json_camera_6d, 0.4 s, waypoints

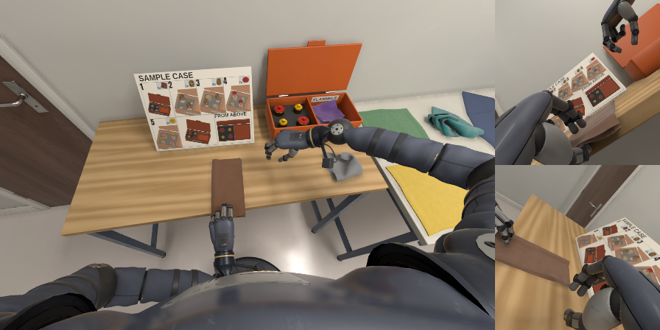R 99 -27 681, -30 45 84, -93 -33 -16, 26, tips 15 26 124, 24 67 125, 7 67 125, -10 40 66, -21 39 60. L -69 166 683, -8 -39 92, 5 92 39, 22, tips 15 -27 124, 23 -64 125, 6 -63 125, -10 -40 66, -21 -39 59. Base. Head -8 58. Camera 1526, 0 -53 -85
{"right": {"position": [0.099, -0.027, 0.681], "rotation": [-0.206, 0.828, -0.521, -0.931, -0.330, -0.156], "gripper": 0.026, "thumb": [0.015, 0.026, 0.124], "index": [0.024, 0.067, 0.125], "middle": [0.007, 0.067, 0.125], "ring": [-0.010, 0.040, 0.066], "little": [-0.021, 0.039, 0.060]}, "left": {"position": [-0.069, 0.166, 0.683], "rotation": [0.995, -0.082, 0.055, 0.055, 0.919, 0.391], "gripper": 0.022, "thumb": [0.015, -0.027, 0.124], "index": [0.023, -0.064, 0.125], "middle": [0.006, -0.063, 0.125], "ring": [-0.010, -0.040, 0.066], "little": [-0.021, -0.039, 0.059]}, "base": [0.000, 0.000, 0.000], "head": [-0.139, 1.013]}

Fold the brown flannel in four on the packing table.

{"right": {"position": [0.099, -0.027, 0.680], "rotation": [-0.206, 0.828, -0.521, -0.931, -0.330, -0.156], "gripper": 0.026, "thumb": [0.015, 0.026, 0.124], "index": [0.024, 0.067, 0.125], "middle": [0.006, 0.067, 0.125], "ring": [-0.010, 0.040, 0.066], "little": [-0.021, 0.039, 0.060]}, "left": {"position": [-0.069, 0.170, 0.680], "rotation": [0.995, -0.083, 0.053, 0.056, 0.919, 0.390], "gripper": 0.010, "thumb": [0.015, -0.031, 0.124], "index": [0.024, -0.056, 0.125], "middle": [0.006, -0.055, 0.125], "ring": [-0.010, -0.040, 0.066], "little": [-0.021, -0.039, 0.059]}, "base": [0.000, 0.000, 0.000], "head": [-0.139, 1.012]}
